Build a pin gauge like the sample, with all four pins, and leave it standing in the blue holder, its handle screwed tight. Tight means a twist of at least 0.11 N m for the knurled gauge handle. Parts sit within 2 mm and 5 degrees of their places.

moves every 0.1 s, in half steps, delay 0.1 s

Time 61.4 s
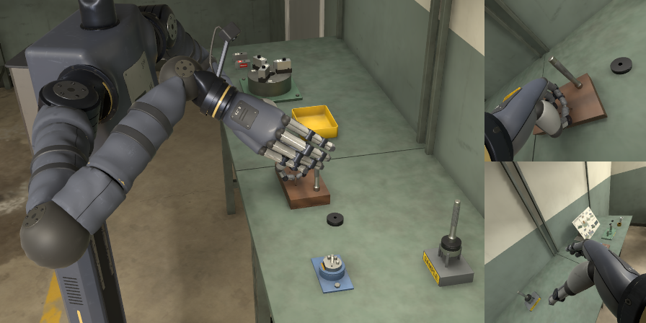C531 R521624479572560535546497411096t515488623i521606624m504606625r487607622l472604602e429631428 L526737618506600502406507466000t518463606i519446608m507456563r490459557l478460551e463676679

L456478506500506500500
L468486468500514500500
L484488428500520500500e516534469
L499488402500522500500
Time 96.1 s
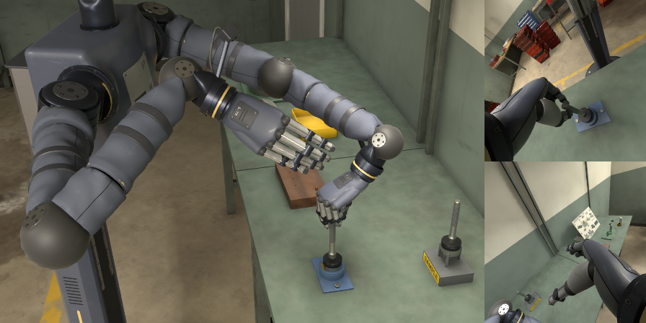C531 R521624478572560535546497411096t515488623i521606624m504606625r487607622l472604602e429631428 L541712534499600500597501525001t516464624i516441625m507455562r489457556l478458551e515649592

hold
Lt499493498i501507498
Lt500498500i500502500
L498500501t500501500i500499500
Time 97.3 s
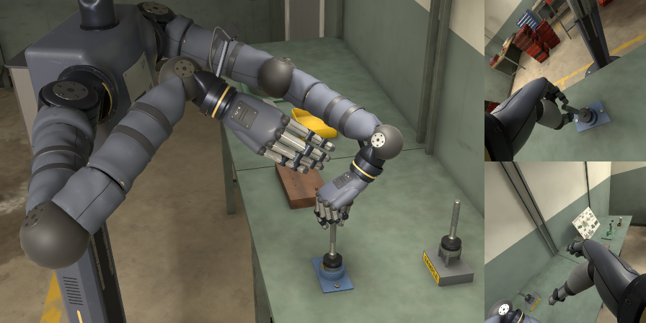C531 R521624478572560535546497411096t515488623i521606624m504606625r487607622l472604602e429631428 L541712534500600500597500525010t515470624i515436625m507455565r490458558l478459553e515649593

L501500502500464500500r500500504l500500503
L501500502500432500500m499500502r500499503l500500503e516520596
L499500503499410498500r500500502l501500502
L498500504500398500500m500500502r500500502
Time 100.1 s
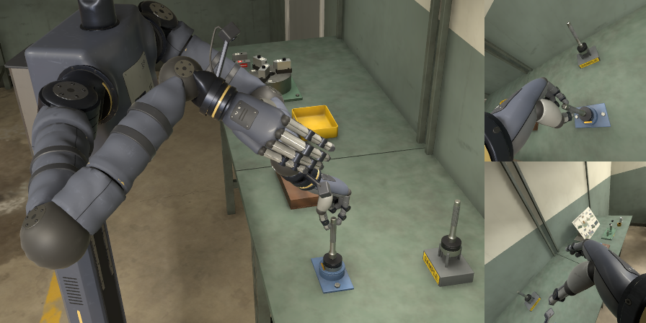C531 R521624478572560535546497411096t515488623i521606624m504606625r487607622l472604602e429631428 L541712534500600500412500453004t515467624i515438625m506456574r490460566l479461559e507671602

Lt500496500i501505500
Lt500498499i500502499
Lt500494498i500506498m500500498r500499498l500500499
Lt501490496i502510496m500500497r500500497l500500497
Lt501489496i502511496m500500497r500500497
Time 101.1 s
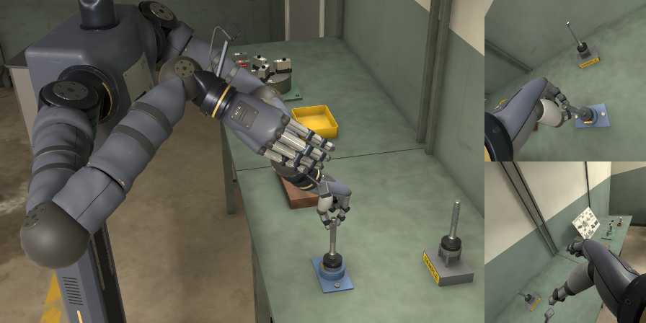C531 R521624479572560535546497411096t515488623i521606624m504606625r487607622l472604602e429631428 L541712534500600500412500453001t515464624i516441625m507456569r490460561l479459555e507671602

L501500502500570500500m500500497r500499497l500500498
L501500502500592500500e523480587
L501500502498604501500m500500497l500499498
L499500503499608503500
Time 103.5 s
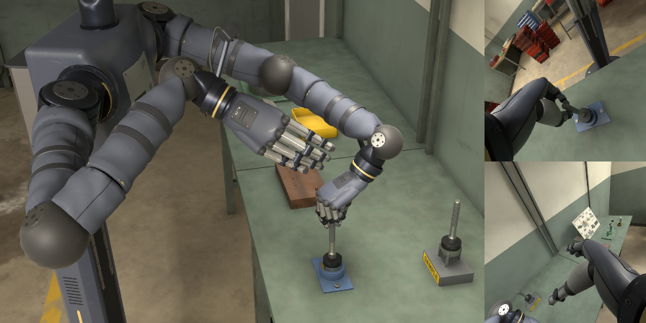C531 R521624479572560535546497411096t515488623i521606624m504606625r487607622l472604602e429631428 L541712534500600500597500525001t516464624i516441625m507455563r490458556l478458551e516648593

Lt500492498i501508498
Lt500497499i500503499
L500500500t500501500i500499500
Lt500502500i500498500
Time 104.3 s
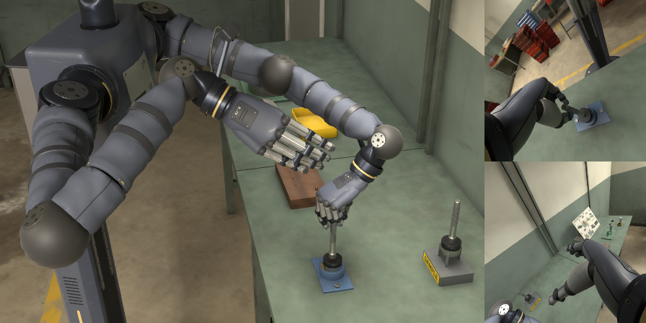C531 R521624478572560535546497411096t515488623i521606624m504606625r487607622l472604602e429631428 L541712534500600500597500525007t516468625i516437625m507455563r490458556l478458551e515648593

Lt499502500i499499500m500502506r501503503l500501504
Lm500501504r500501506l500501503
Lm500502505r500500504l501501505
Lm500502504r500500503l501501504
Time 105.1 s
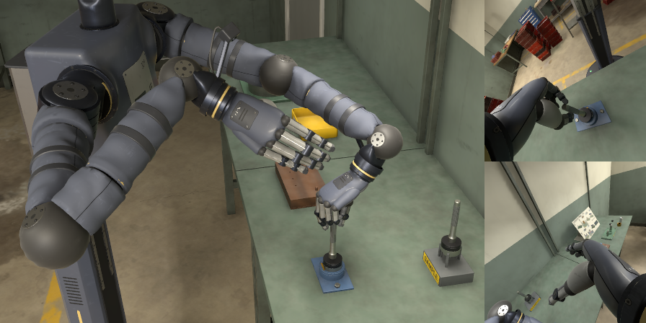C531 R521624478572560535546497411096t515488623i521606624m504606625r487607622l472604602e429631428 L541712534500600500596500528009t515471625i515435625m507458571r490460563l479461558e516649596

L500500504500398500500r500500502
L498500504500396500500m500499502
L497500499497398499500e500496599
L498498497497408499500
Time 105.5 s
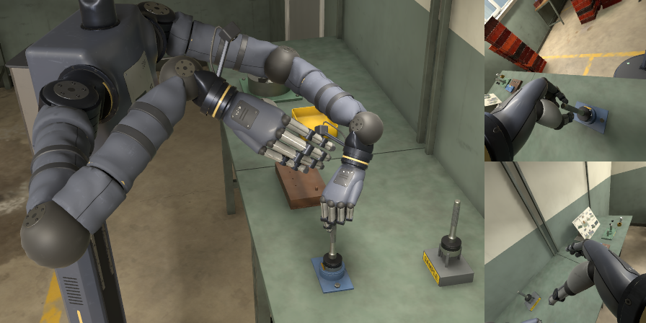C531 R522624479572560535546497411096t515488623i521606624m504606625r487607622l472604602e429631428 L542713535500600502551499586009t515471625i515435625m506458573r490460566l478461560e518652620

L499498498497420499500
L497500499499426498500e495496538
L498500501500428500500
L498500501498428501500
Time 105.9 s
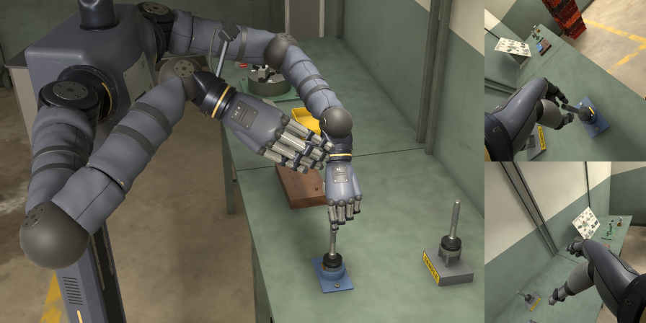C531 R521624478572560535546497411096t515488623i521606624m504606625r487607622l472604602e429631428 L541712534500600501492499600010t515471625i515435625m506457574r490460566l478461560e518650633

L499500498499426498500
L499500498500418500500
L501498497500408500500
L502500499501400497500
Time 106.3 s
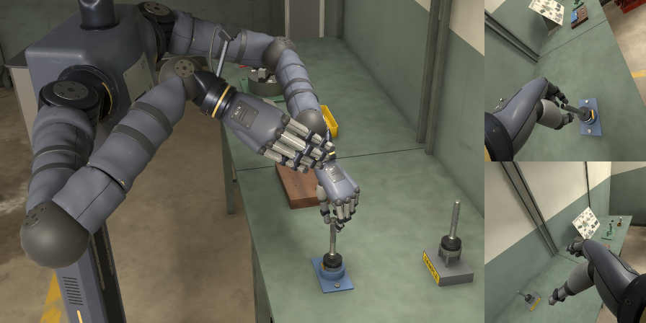C531 R521624479572560535546497411096t515488623i521606624m504606625r487607622l472604602e429631428 L541712534499600501440499580010t515471625i515435625m506457574r490460566l479461560e517653633

L502500499501394497500e491538428
L500500500502390499500
L500500500502390499500
L497502499503398501500e483524403
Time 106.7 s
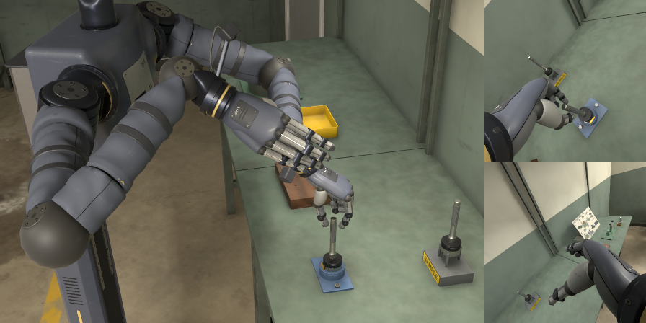C531 R521624479572560535546497411096t515488623i521606624m504606625r487607622l472604602e429631428 L541712534500600499401500516010t515471625i515435625m506457574r490460566l479461560e514662620

L497500499503412501500
L498500501503440501500
L498502501503474501500
hold
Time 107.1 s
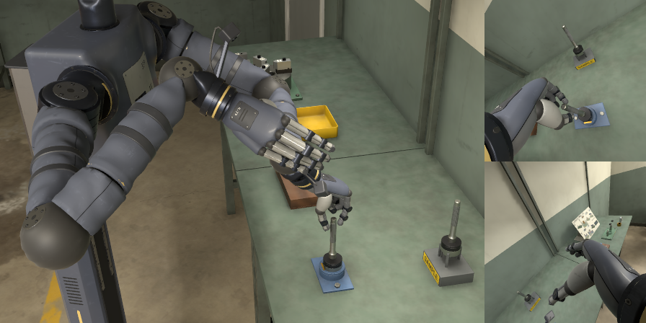C531 R521624478572560535546497411096t515488623i521606624m504606625r487607622l472604602e429631428 L541712534500600499410500455010t515471625i515435625m506457574r490460566l479461560e510666604

hold
Lt499499500i500501500
Lt500495500i501505500
hold
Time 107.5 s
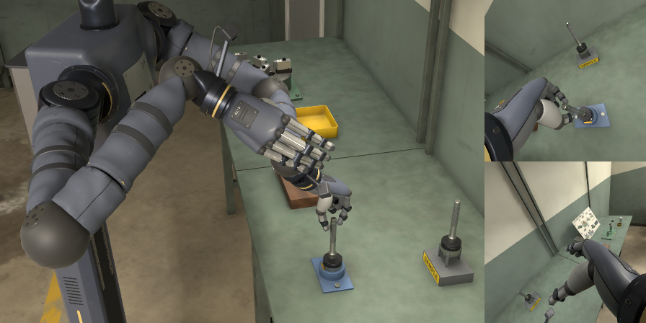C531 R521624479572560535546497411096t515488623i521606624m504606625r487607622l472604602e429631428 L541712534500600500412500453010t515471625i515435625m506457574r490460566l479461560e510666603

Lt500495500i500505500
Lt500495500i500505500
Lt500495500i500501500
Lt500497499i501504499
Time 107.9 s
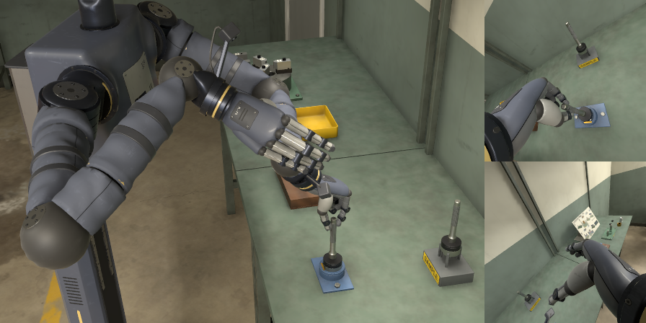C531 R521624478572560535546497411096t515488623i521606624m504606625r487607622l472604602e429631428 L541712534500600500412500453002t515465625i515440626m506457574r490460566l479461560e510666602

Lt500493497i501508497m500500498r500500498l500500498
L499500503500498500500t501489495i502513495m500500497r500500497l501500497
Lt501489496i502512496m500500497r500500497
Lt501488496m500500497r500500497l501499497
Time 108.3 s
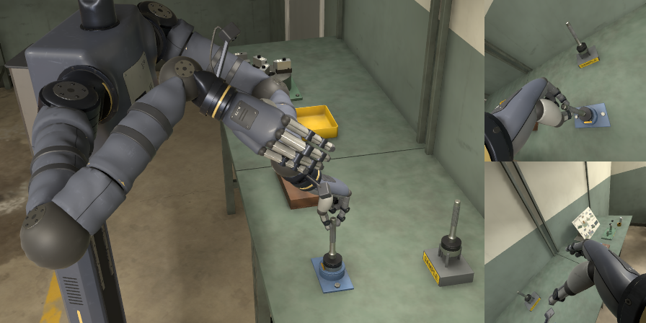C531 R521624478572560535546497411096t515488623i521606624m504606625r487607622l472604602e429631428 L541712534500600500412500453001t515465624i516442625m506457573r490460564l479461558e510666602

Lm500500497r500500497
Lm500500497r500500497l500500498
L500500500500520500500m500500497r500500497l500500498
L500500500500550500500
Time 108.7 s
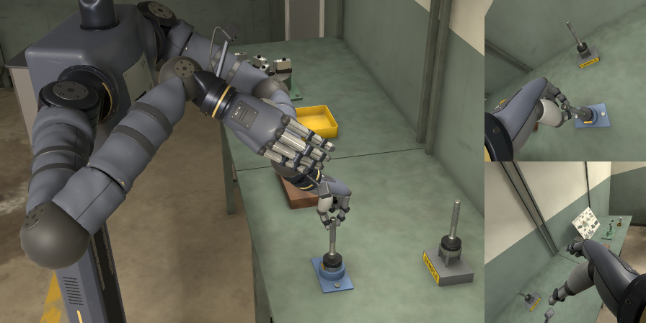C531 R521624478572560535546497411096t515488623i521606624m504606625r487607622l472604602e429631428 L541712534500600500412500453001t515465624i516442625m506456569r490460560l479460555e510666603

L500500500500578500500m500500497r500499497l500499498e522480574
L499500503498598501500
L499500503499606503500m500500497l500499498
L498500501499608503500e513462590
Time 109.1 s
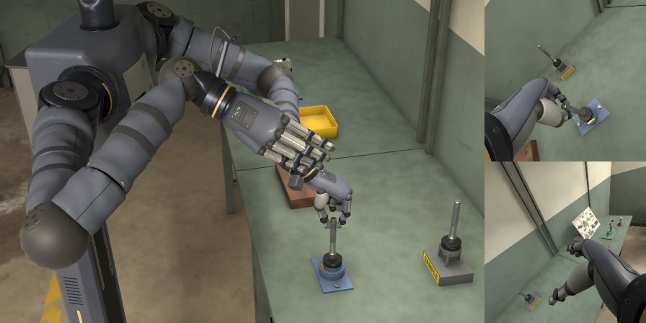C531 R521624478572560535546497411096t515488623i521606624m504606625r487607622l472604602e429631428 L541712534500600501400500503000t516464624i516442625m506456565r490459557l479459552e514663616

L500500500498610501500m500499498r499499499l500499499
L498500501498610501500e512450561
L498500501498600501500e516442537
L501500502498584501500r500498500
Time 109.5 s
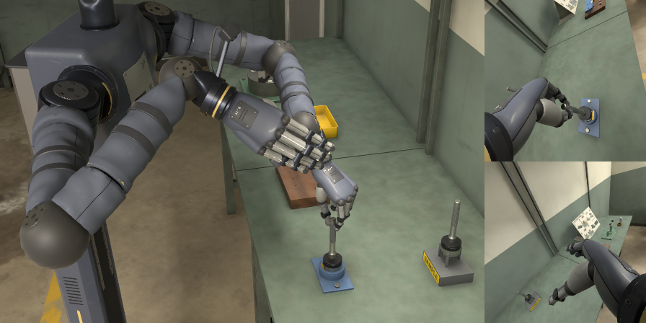C531 R521624479572560535546497411096t515488623i521606624m504606625r487607622l472604602e429631428 L541712534500600502433499574001t516464624i516441625m506455563r490458556l478458551e517654632

L501500502498572501500
L503500501499568503500
L502500499499570503500
L500500500498570501500
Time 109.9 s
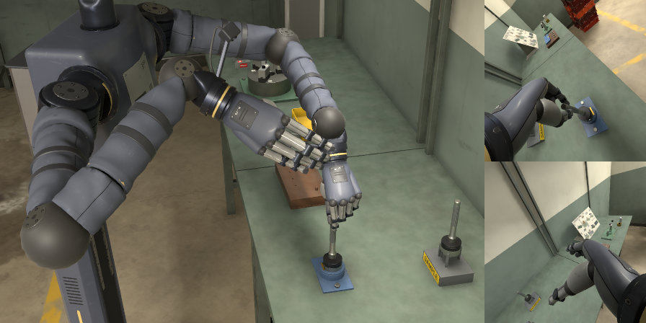C531 R521624478572560535546497411096t515488623i521606624m504606625r487607622l472604602e429631428 L541712534500600501490499600001t516464624i516441625m506455563r490457556l478458551e519647633

L498500501498574501500e501514460
L500500500498582501500
L499500498500590500500
L499500498500600500500e500498397
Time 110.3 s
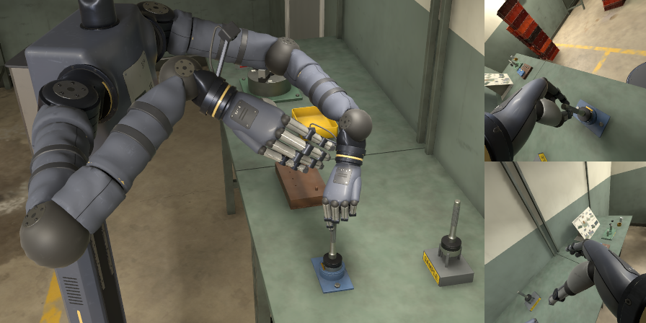C531 R521624479572560535546497411096t515488623i521606624m504606625r487607622l472604602e429630428 L541713534500600500546500589001t516464624i516441625m506455563r490457556l478458551e519649624

L500500500500604500500
L500498500500596500500
L497498499502578499500
L498498501502546499500
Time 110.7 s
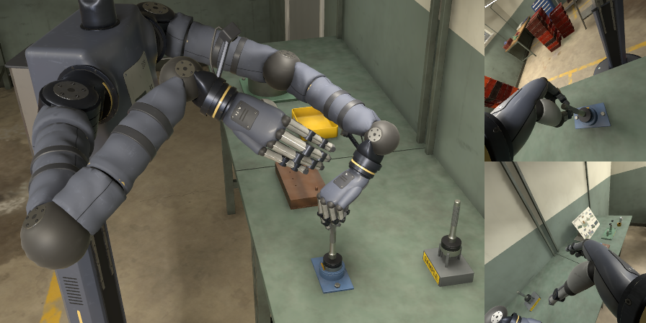C531 R522624478572560535546497411096t515488623i521606624m504606625r487607622l472604602e429631428 L541713534499600499590501544001t516464624i516441625m506455563r490457556l478458551e518649601

hold
hold
L501498502
hold
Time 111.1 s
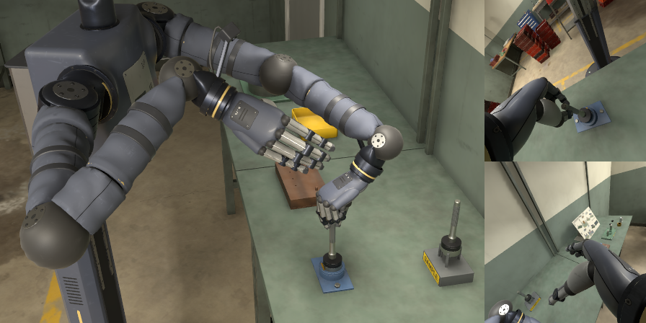C531 R521624479572560535546497411096t515488623i521606624m504606625r487607622l472604602e429631428 L541712534499600500597501525001t516464624i516441625m506455563r490457556l478458551e516647593

hold
hold
L500498500
hold
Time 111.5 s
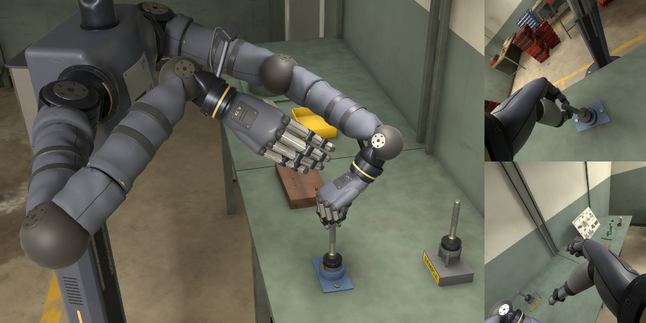C531 R521624478572560535546497411096t515488623i521606624m504606625r487607622l472604602e429631428 L541712534500600500597500525001t516464624i516441625m506455563r490457556l478458551e516647593

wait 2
Lt499492498i501509497
Lt500497499i501503499
Lt500501500i500499500
L500498500500502500500t500502500i500498500
Lt500503500i499497500
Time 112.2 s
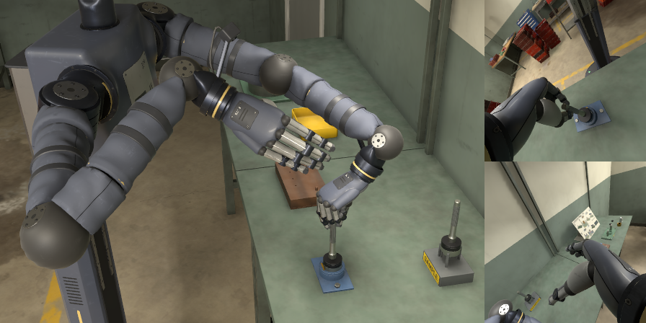C531 R521624478572560535546497411096t515488623i521606624m504606625r487607622l472604602e429631428 L541712534500600500597500525002t516465624i516441626m506455563r490457556l478458551e516647593

Lt500503500i499496500
Lt500503500m500500501r500501501l500500501
Li500498500m500501505r500502503l500502504
Li500499500m500501504r500503504l500501503
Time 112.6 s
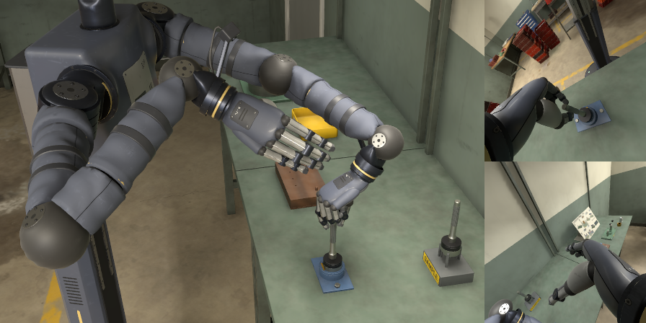C531 R521624478572560535546497411096t515488623i521606624m504606625r487607622l472604602e429631428 L541712534500600500597500524008t516469624i515437626m506455563r490457556l478458551e515647592

Lm500501507r500502506l501502505
Lt499501500r500500504l500500503
Lm500499504r500500504l500500503
L498500501500494500500m500500502
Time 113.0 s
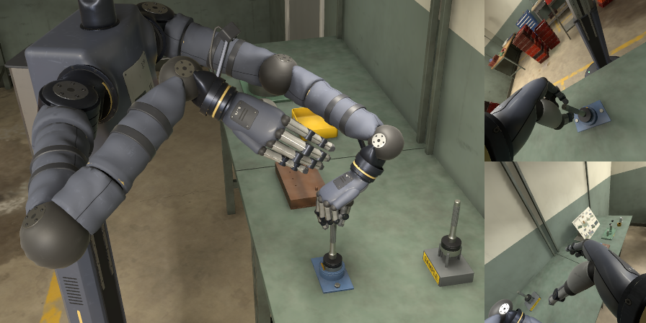C531 R521624479572560535546497411096t515488623i521606624m504606625r487607622l472604602e429631428 L541712534500600500597500524009t516470624i515435626m507457570r490460562l478460556e515647592

L500500500500468500500m500500502r500500502
L501500502500438500500m500500502l501500501e521508588
L500500504500414500500r500500501
L500500504499398498500
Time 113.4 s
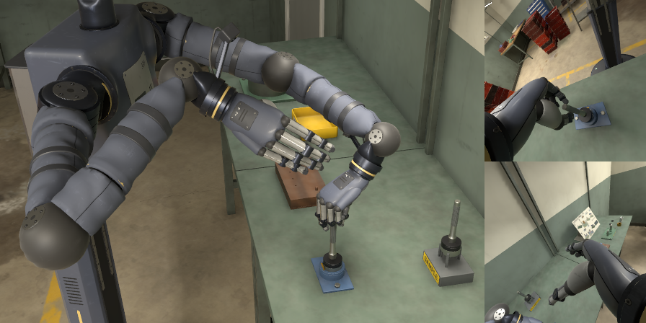C531 R521624478572560535546497411096t515488623i521606624m504606625r487607622l472604602e429631428 L541712534500600501592500539010t515471624i515435626m507457573r490460565l478460558e518648601

L499498503499396498500l500501501e504500617
L498498501497400499500
L499498498497410499500
L499500498498422501500e503470547
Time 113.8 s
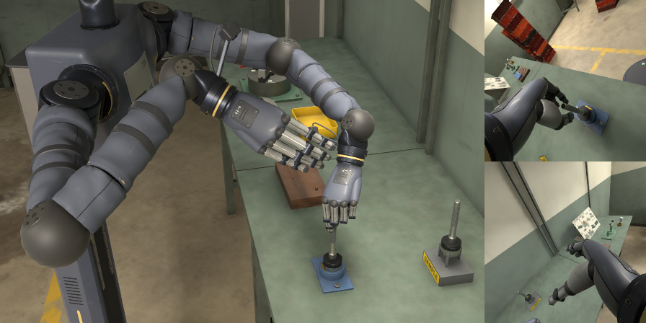C531 R522624479572560535546497411096t515488623i521606624m504606625r487607622l472604602e429631428 L542712535500600502543498590010t515471624i515435626m507456574r490460566l478461559e520648625

L499500498498430501500
L498500501499432498500e501484521
L498500501500434500500
L499498498498434501500
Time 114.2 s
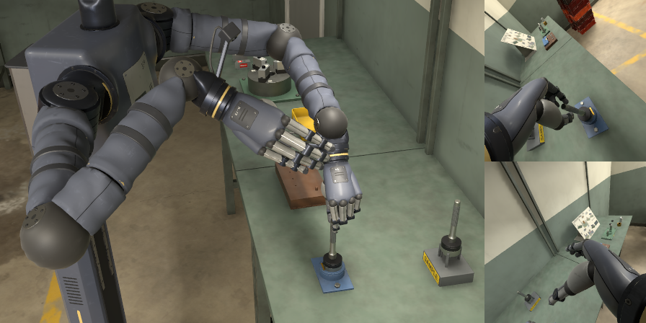C531 R521624478572560535546497411096t515488623i521606624m504606625r487607622l472604602e429631428 L541713534500600501481499598010t515471624i515435626m507456574r490460566l478461559e520643633

L499500498500428500500
L500500500501416497500
L502498499501404497500
L502498499499396498500
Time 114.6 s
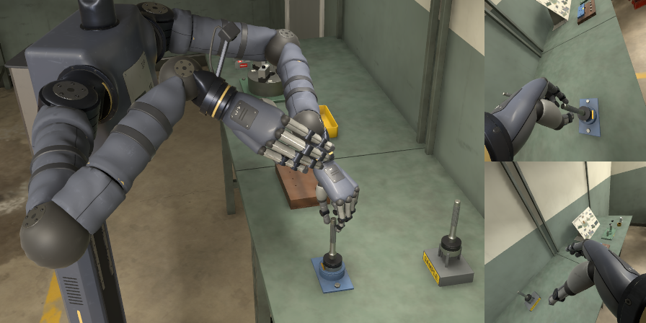C531 R521624479572560535546497411096t515488623i521606624m504606625r487607622l472604602e429631428 L541713534499600501433499575010t515471624i515435626m507456574r490460566l478461559e519648632

L501500497500392500500e494536422
L499502498502390499500
L499500498503394498500
L498500501503406501500e481524411
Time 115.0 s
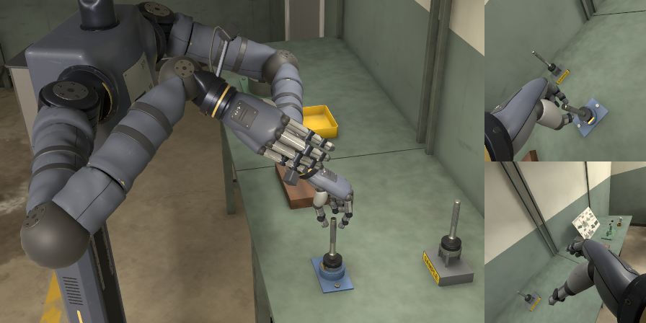C531 R521624479572560535546497411096t515488623i521606624m504606625r487607622l472604602e429631428 L541712534500600499400500506010t515471624i515435626m507456574r490460566l478461559e517657617

L498500501503424501500
L498500501503456501500
hold
hold
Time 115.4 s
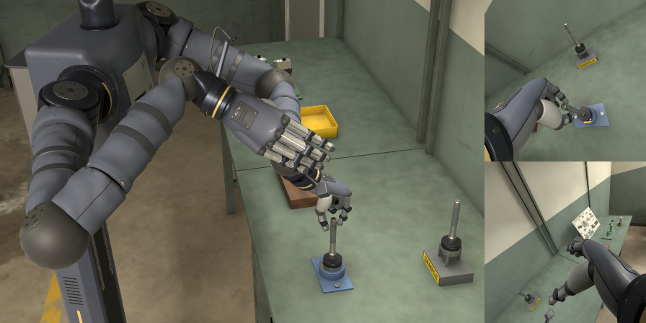C531 R521624478572560535546497411096t515488623i521606624m504606625r487607622l472604602e429631428 L541712534500600500412500453010t515471624i515435626m507456574r490460566l478461559e513661603

hold
hold
Lt500499500i500501500
Lt500495500i500506500
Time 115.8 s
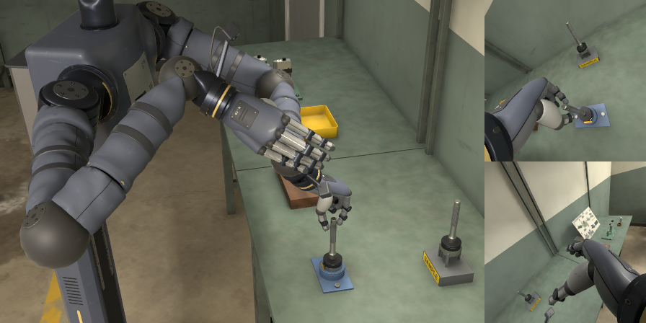C531 R521624479572560535546497411096t515488623i521606624m504606625r487607622l472604602e429631428 L541712534500600500412500453010t515471624i515435626m507456574r490460566l478461559e513661603

hold
Lt500495500i501506500
Lt500495500i500501500
Lt500495500
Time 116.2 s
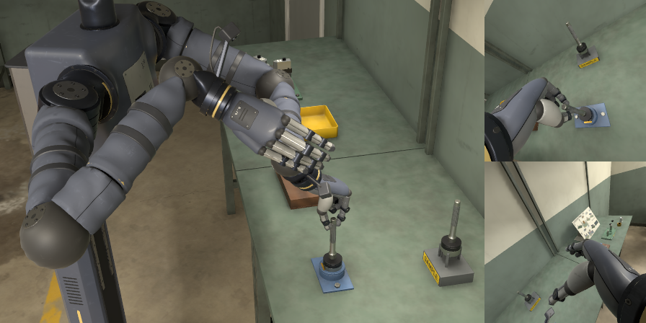C531 R521624478572560535546497411096t515488623i521606624m504606625r487607622l472604602e429631428 L541712534500600500412500453003t515466625i516440626m507456574r490460566l478461559e513661603

Lt500497499i501507498
Lt501494497i502512496m500500498r500500498l501500498
L501502502t501490496i502515495m500500497r500500497
Lt501489496i502513496m500500497r500500497l501499497
Lm500500497r500500497
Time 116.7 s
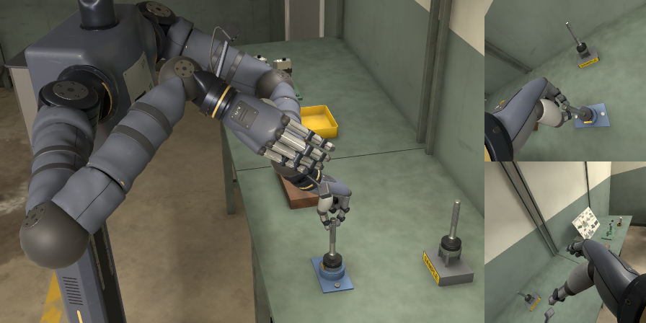C531 R521624478572560535546497411096t515488623i521606624m504606625r487607622l472604602e429631428 L541712534500600500412500453001t515465624i516442625m507456572r490460564l479461558e513661603

Lm500500497r500500497l501500498
Lm500500497r500500497l500500498
L498500501500518500500
L500500500500550500500m500500497r500499497l500500498
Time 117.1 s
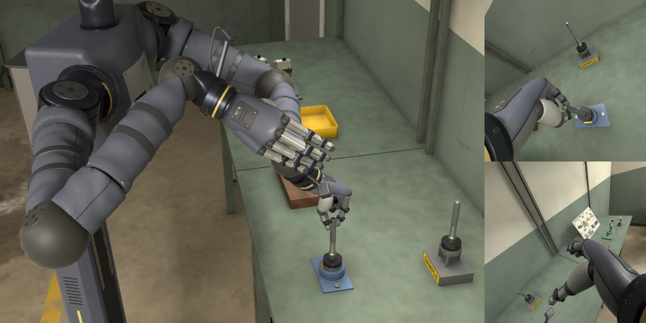C531 R521624478572560535546497411096t515488623i521606624m504606625r487607622l472604602e429631428 L541712534500600501412500453001t515465624i516442626m507456568r490460561l479460555e513661603

L500502500500578500500e521478572
L498502501498596501500m500500497r500499498l500499498
L499500503498606501500e515466594
L500502500498608501500m500499498r500499498
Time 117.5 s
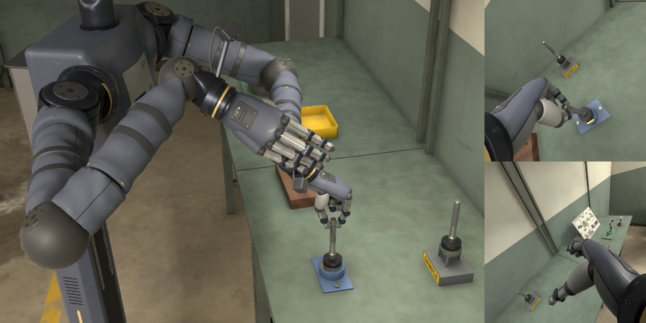C531 R521624479572560535546497411096t515488623i521606624m504606625r487607622l472604602e429631428 L541712534500600501400500503001t515465624i516442626m507456565r490459558l479460553e517657616

L498502501499608503500m500499498l500499499e507462576
L496502500499606503500e510450558
L498502501498594501500r499499499e512440535
L501502502498578501500
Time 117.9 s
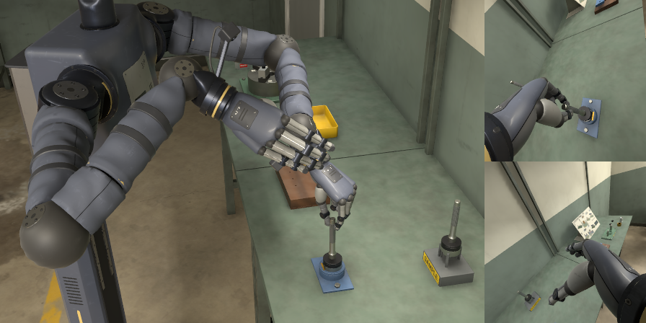C531 R521624479572560535546497411096t515488623i521606624m504606625r487607622l472604602e429631428 L541712534500600501426499567001t516465624i516442626m507455563r490458556l478459551e519648631

L503502501499566503500
L503502501499562503500
L503500501498562501500
L501500502500562500500
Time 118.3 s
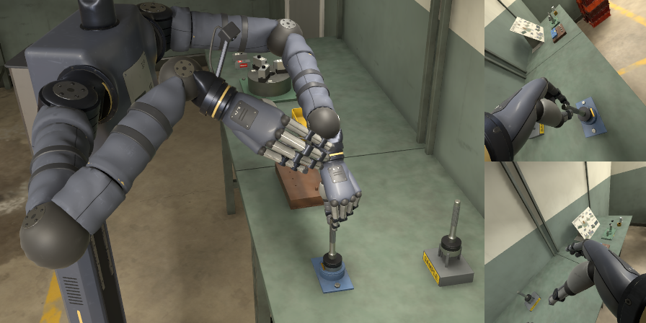C531 R521624478572560535546497411096t515488623i521606624m504606625r487607622l472604602e429631428 L541712534500600501473499596001t516465624i516442626m507455563r490457556l478458551e521640632

L500500500500564500500e494542478
L500500500500572500500
L498500501500586500500
L500502500500596500500
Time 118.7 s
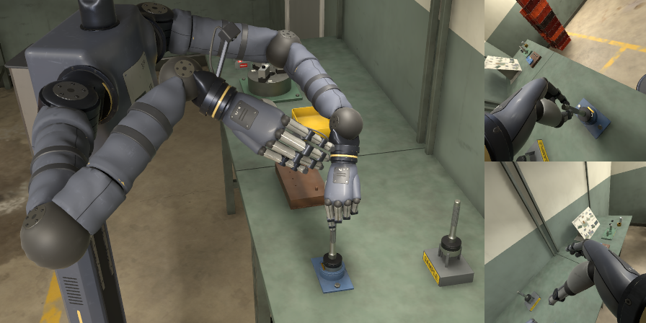C531 R521624479572560535546497411096t515488623i521606624m504606625r487607622l472604602e429631428 L541712534500600501527499596002t516465624i516442626m507455563r490457556l478458551e520647627

L499502498500602500500
L499500498500602500500
L500500500501592502500
L498500501503570501500
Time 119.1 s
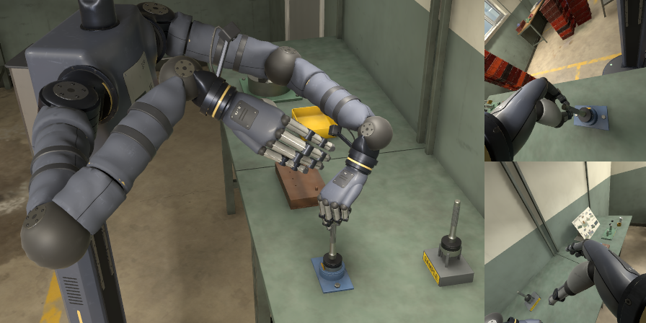C531 R521624478572560535546497411096t515488623i521606624m504606625r487607622l472604602e429631428 L541712534500600499584500554002t516465624i516443626m507455563r490457556l478458551e519649606

L498498501502536499500
L501500502501512497500
L502500503
hold
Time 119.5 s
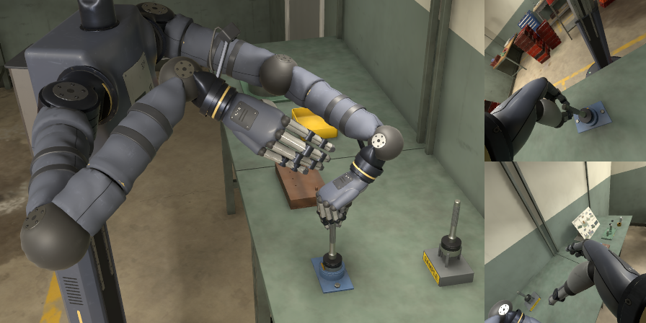C531 R521624478572560535546497411096t515488623i521606624m504606625r487607622l472604602e429631428 L541712534499600500597501525002t516466624i516443626m507455563r490457556l478458551e516648593

hold
hold
hold
L501500502
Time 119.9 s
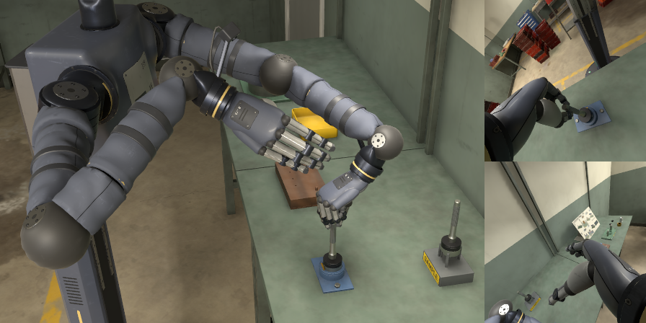C531 R521624479572560535546497411096t515488623i521606624m504606625r487607622l472604602e429631428 L541712534500600500597500525002t516466624i516443626m507455563r490457556l478458551e516648593

hold
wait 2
L500502500t499493498i501507498
Lt500499500i500501500
Lt500501500i500499500
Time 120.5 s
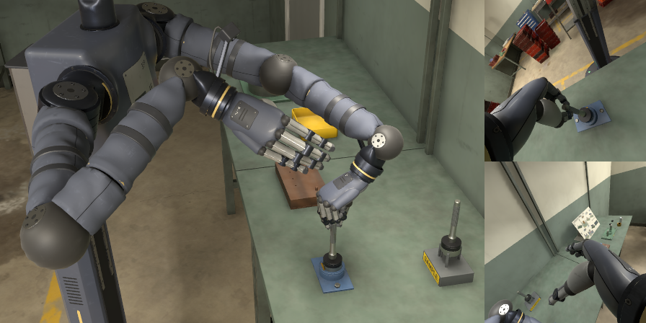C531 R521624478572560535546497411096t515488623i521606624m504606625r487607622l472604602e429631428 L541712534500600500597500525002t516466624i516443626m507455563r490457556l478458551e516648592

Lt500503500i500498500
Lt500504500i500497500
Lt500505500i499494500m500500502r500501501l500501501
Lt500502500i499495499r501503503l500500503
